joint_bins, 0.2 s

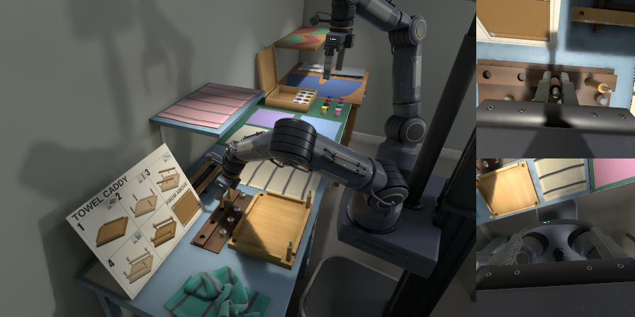R joints -38 20 24 65 -19 114 57, 309 -6 517, 0 0 -100, 0 -100 0, 110. L joints 37 44 38 99 -79 42 53, 559 304 92, 37 6 -93, 17 -99 0, 15. Torso joints 502. Base. Camera 30 962 794, 47 -70 -54, -83 -56 0

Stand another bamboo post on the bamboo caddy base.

128 128 128 127 128 129 128 255 136 116 134 135 138 129 119 0 127 128 128 128
